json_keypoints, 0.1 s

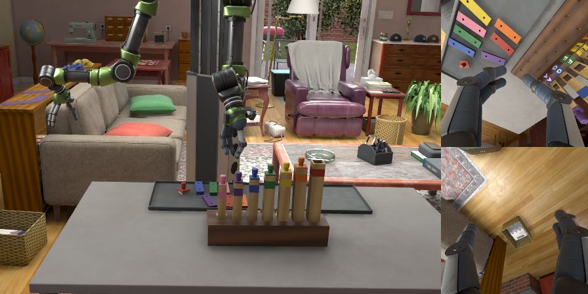R 274 -599 114, 0 0 -100, 100 0 0, 126, tips 0 -75 146, 12 74 147, -12 74 147. L 471 449 221, 0 -2 -100, 43 90 -2, 26, tips 0 22 145, 12 -21 147, -12 -21 147. Base. Camera 1790 1198 722, -81 -49 -31, -53 85 3
{"right": {"points": [274.5, -599.3, 234.4, 201.2, -599.2, 114.5, 347.3, -599.2, 114.2], "thumb": [0.0, -74.8, 145.6], "index": [11.5, 73.6, 146.7], "middle": [-11.5, 73.6, 146.7]}, "left": {"points": [471.9, 452.1, 341.1, 481.4, 470.2, 220.7, 461.4, 428.8, 221.7], "thumb": [0.0, 21.8, 145.5], "index": [11.5, -21.4, 146.9], "middle": [-11.5, -21.1, 146.9]}, "base": [0.0, 0.0, 0.000]}

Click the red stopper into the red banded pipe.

{"right": {"points": [274.5, -599.1, 234.3, 201.3, -599.0, 114.4, 347.4, -599.0, 114.3]}, "left": {"points": [459.5, 368.0, 301.8, 472.0, 384.0, 181.4, 445.8, 346.8, 182.3], "thumb": [0.0, 21.7, 145.5], "index": [11.5, -21.3, 146.9], "middle": [-11.5, -21.0, 147.0]}}
